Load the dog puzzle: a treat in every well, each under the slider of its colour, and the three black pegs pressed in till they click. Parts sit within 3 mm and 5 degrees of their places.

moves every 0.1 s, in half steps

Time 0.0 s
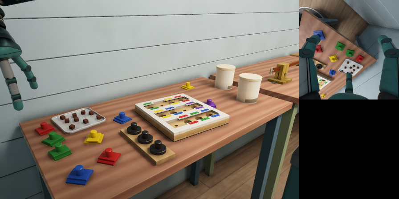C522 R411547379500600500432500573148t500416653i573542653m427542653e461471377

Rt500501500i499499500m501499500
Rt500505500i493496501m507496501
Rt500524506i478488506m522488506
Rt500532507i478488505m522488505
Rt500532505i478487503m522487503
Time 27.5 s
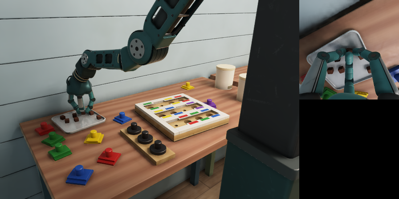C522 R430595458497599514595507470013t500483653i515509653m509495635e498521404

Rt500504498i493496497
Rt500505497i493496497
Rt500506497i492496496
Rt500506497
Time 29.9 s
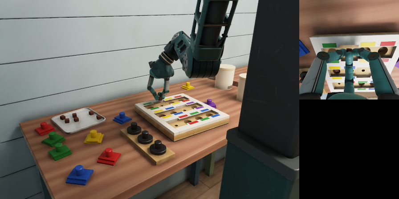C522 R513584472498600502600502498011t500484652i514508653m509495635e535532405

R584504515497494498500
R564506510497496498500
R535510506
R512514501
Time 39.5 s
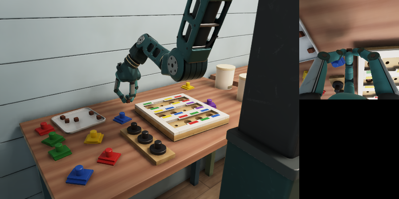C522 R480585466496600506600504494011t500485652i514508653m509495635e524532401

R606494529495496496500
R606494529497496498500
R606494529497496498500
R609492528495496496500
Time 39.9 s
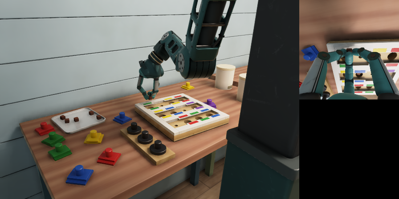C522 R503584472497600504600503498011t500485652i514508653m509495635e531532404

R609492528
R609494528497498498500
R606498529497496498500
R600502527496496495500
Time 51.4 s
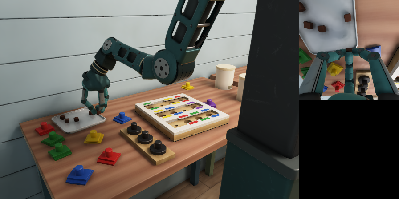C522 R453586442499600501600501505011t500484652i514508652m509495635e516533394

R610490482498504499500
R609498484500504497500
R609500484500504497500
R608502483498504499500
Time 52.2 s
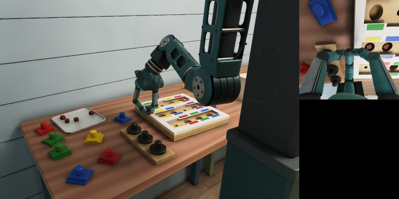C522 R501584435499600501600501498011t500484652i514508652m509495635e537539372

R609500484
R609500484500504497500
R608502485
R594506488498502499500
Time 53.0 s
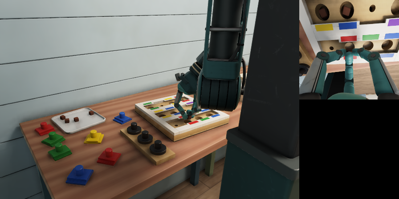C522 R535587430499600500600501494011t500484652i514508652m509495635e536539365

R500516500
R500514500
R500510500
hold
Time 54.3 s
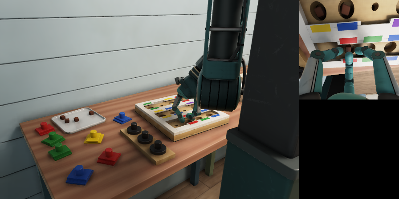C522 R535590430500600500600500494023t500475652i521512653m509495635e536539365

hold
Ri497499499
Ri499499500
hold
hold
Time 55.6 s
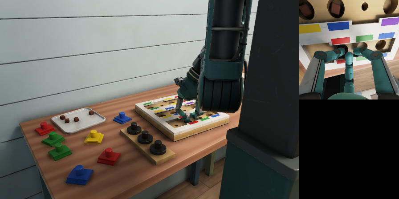C522 R539590431513599506599488493018t500479652i518511653m509495635e536538362

R500498503t500499500
R499494502499500502500
R492488497497500508500
R486484495495502514500
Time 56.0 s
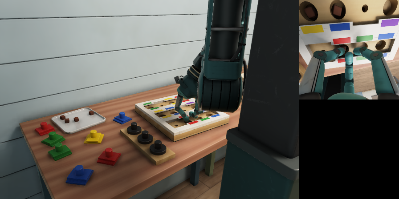C522 R537588431509599505599491493019t500478652i518511653m509495635e536539363

R485486494492500517500
R486490495491500516500
R491494498
R496498499498500503500
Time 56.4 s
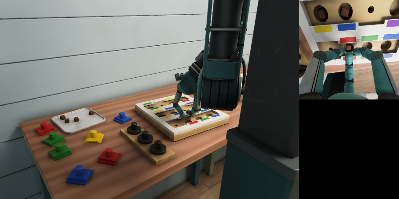C522 R535586430501600500600500493019t500478652i518511653m509495635e536539366

R498500499
hold
R497498500
R484494505500498500500
R463490513
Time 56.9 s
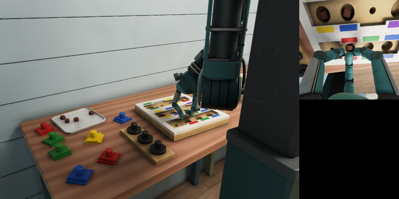C522 R533586431500600500600500494019t500478652i518511653m509495635e537539366

R436492520500496500500
R412496524500492500500
R401500529502490501500
R400500531502492501500
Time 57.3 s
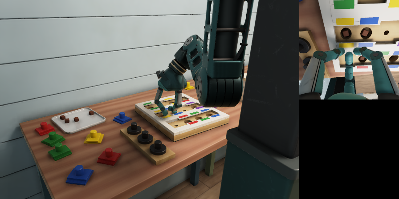C522 R516585436501600500600499499019t500478652i518511653m509495635e538539371

R400500531502492501500
R399500529500490503500
R400500531499490502500
R400500531500490500500
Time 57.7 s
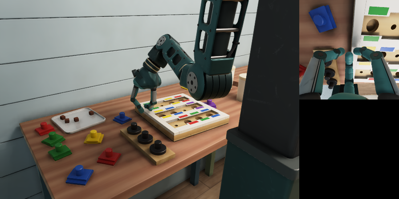C522 R494585442501600500600499506019t500478652i518511653m509495635e534538382

R400500531502490501500
R400500531500490503500
R400500531500490503500
R399500529500490503500
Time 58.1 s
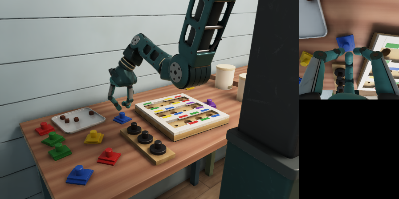C522 R472585448501600500599499514019t500478652i518511653m509495635e523534395

R400500531502490501500
R400500531502492501500
R401506529500492503500
R410512528500492503500
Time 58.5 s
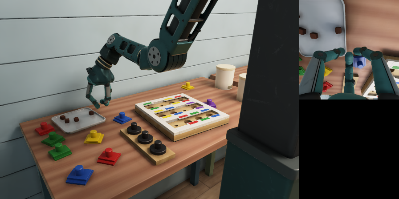C522 R450586454501600500598499520019t500478652i518511653m509495635e509525407

R432520522502494501500
R459524512502496501500
R484518505
hold
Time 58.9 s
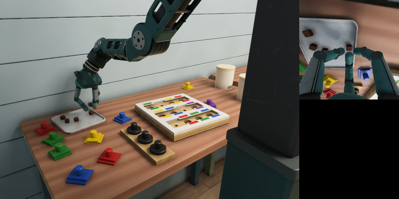C522 R440590458501600501597499524019t500478652i518511653m509495635e500517414

hold
hold
R508502503505500494500
R513502510508500489500
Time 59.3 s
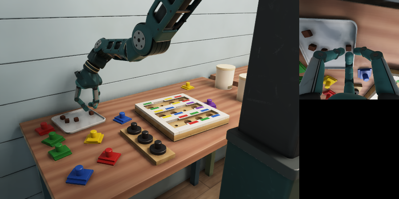C522 R441590458502600502597498523019t500478652i518511653m509495635e500517413

R514502511512500487500
R514502511511500488500
R511504506508500493500
R503506502
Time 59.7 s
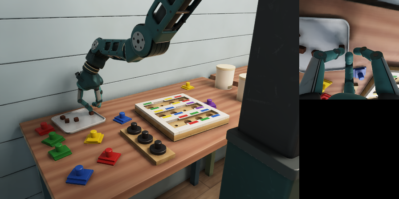C522 R444591460510599509597489523019t500478652i518511653m509495635e499518412

R496506492
R492502484
R492502481t500499501
R490502480
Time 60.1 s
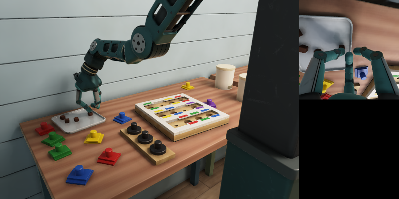C522 R442591458509599510597488523018t500480652i518511653m509495635e499519410

R490502480
R492502481t500498502
R496498489t500497502
R498496496t500496501
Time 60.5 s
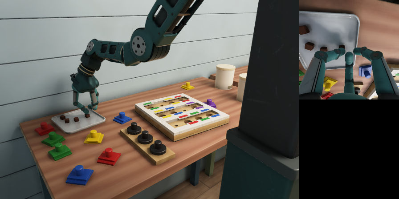C522 R441591454509599510597489523018t500479653i518511653m509495635e499520408

R495498496495500504500
R489498492490500510500t500499499
R488498489488500513500t500501499
R488498489488498513500
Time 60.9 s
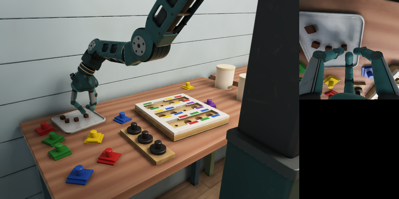C522 R439590452504600504597496523020t500477653i518511653m509495635e500520409

R492498494491498508500t500501500
Rt500501500
R500500500
hold
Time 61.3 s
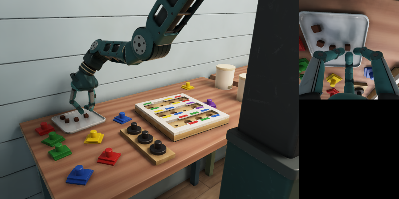C522 R437590451500600500597500524019t500478652i518511653m509495635e500520409

hold
R496502499500502500500
R492506497500504500500
R494512498
R497516500
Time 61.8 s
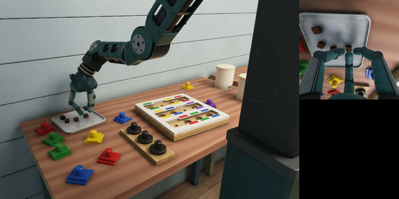C522 R436592451500600500597500523019t500478652i518511653m509495635e499519410

R500518500
R501516498
hold
R500502500
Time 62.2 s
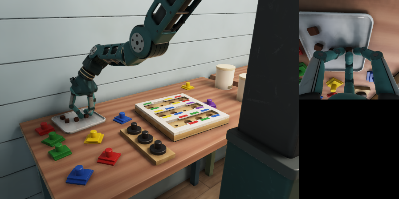C522 R437595451500600500597500523019t500478652i518511653m509495635e498518410

hold
hold
Rt500506500i495497500
hold
Ri496498500
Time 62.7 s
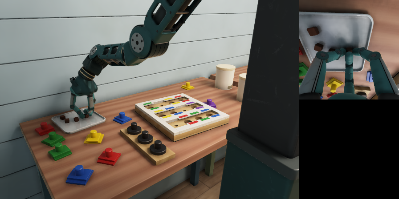C522 R436595451500600500597500523013t500483653i515509653m509495635e498518410

hold
Rt500503500i497498499
Rt500505499i495497498
Rt500506498i494497497
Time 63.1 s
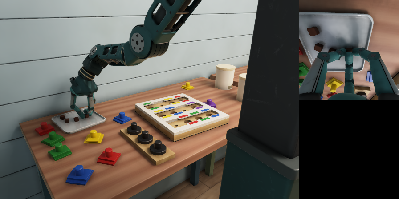C522 R436595451500600500597500523012t500484653i515509653m509495635e498518410

Ri493496497
Rt500505497i493496496
Rt500505496i492495496
hold
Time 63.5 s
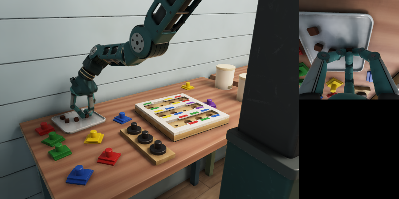C522 R436595451500600500597500523011t500484652i514508653m509495635e498518410

hold
R506482502
R520464503500502500500
R555464503500504500500
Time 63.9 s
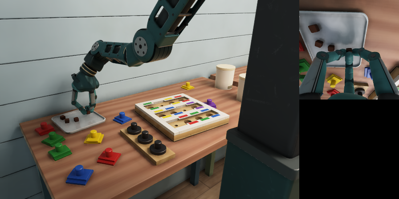C522 R440590451500600500598500522011t500484651i514508652m509495635e501521409

R587474507500504500500
R604484510500504500500
R609490511500506500500
R607494510498506499500
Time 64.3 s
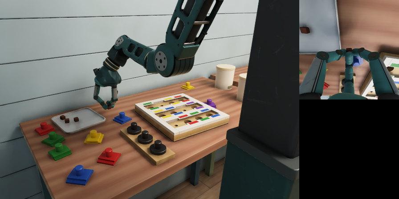C522 R462586454499600500598501518011t500484651i514508652m509495635e515530403

R606494509500506497500
R606494509500506497500
R607494510500506500500
R609494511500506500500
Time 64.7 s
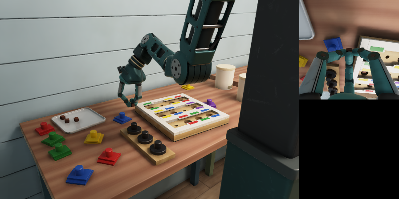C522 R485585456499600501599501513011t500484651i514508652m509495635e526534397

R607494510500508497500
R604494510500508497500
R606494511498506499500
R606494511498506499500
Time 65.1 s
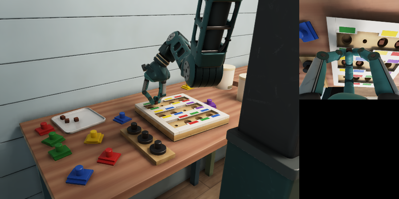C522 R509584458499600500600501508011t500484651i514508652m509495635e534535395

R607494510501506498500
R607494510501506498500
R604494510500506497500
R606498511500506497500
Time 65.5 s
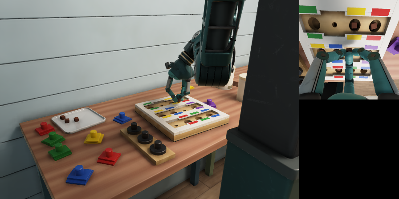C522 R532582460499600501600501503011t500484651i514508652m509495635e540535396

R600504509498506499500
R577512507
R548518506
R523514502501502498500
